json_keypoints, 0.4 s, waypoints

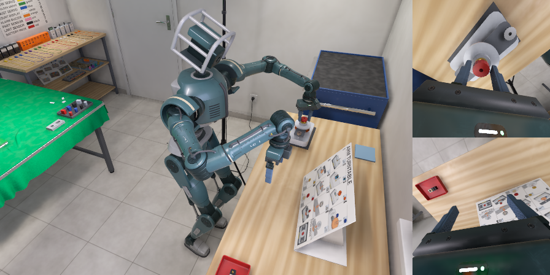R 487 -252 317, 0 0 -100, 0 100 0, 110. L 444 417 125, -1 1 -100, -83 -56 0, 44. Base. Camera 669 -992 1037, -42 67 -61, 86 51 -3
{"right": {"points": [486.9, -251.5, 436.5, 487.0, -316.5, 316.5, 487.0, -186.5, 316.6]}, "left": {"points": [445.4, 415.7, 244.8, 417.9, 399.0, 124.9, 470.7, 434.3, 124.7]}, "base": [0.0, 0.0, 0.000]}

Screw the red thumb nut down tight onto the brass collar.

{"right": {"points": [486.9, -251.6, 436.5, 487.0, -316.6, 316.5, 486.9, -186.6, 316.5]}, "left": {"points": [445.5, 415.5, 244.3, 425.1, 406.8, 124.4, 464.0, 426.3, 124.2]}, "base": [0.0, -0.1, 0.000]}
